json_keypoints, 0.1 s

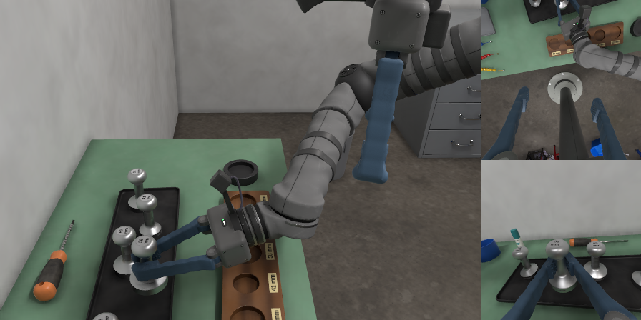R 715 -102 80, 96 16 -25, 17 -99 0, 10. L 415 -31 329, 0 0 -100, -39 -92 0, 124. Camera 604 403 580, -7 -85 -53, -100 7 0
{"right": {"points": [600.3, -121.4, 109.2, 712.5, -87.2, 79.6, 717.4, -116.4, 79.5]}, "left": {"points": [414.9, -30.4, 448.8, 386.9, -96.9, 328.9, 442.9, 35.8, 328.8]}}

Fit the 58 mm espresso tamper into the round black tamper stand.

{"right": {"points": [567.6, -164.8, 125.5, 682.1, -142.1, 96.0, 684.4, -163.4, 95.9]}, "left": {"points": [414.7, -30.7, 448.9, 386.7, -97.0, 328.9, 442.7, 35.6, 328.9]}}
